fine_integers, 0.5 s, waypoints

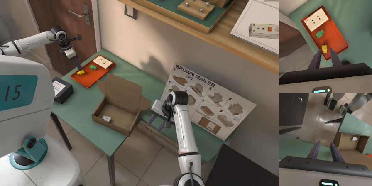R 513 -194 136, -5 20 -98, -22 95 21, 44. L 579 418 88, 22 -9 -97, -39 -92 0, 37. Base. Camera 68 -341 955, 53 31 -79, 60 -80 9
51254,-19377,13591,3581,-30807,-3249,4400,57949,41842,8811,30151,-6088,3658,3686,0,0,0

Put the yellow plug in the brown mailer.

51251,-19374,13590,3572,-30815,-3240,4400,59687,41729,2842,30157,-6097,3662,3686,-11,2,0
